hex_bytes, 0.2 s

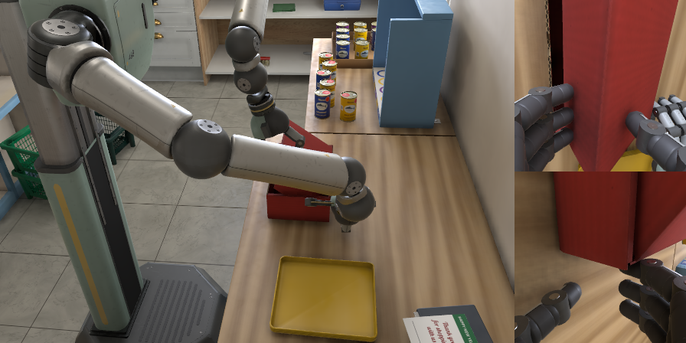R 171 792 942, 4 67 74, 3 -74 67, 34, tips 0 -27 145, 23 25 147, 0 25 146, -23 25 147. L 33 700 1019, 31 95 -5, 94 -32 -14, 46, tips 0 32 145, 23 -32 147, 0 -32 147, -23 -32 147. Base. Camera 1642, -3 58 81, 100 5 0

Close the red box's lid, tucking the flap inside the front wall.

800800800800800800BC4800800800800800800800800800800800800800800800800800800A5180080080080080B7F2800800800800812800800800800
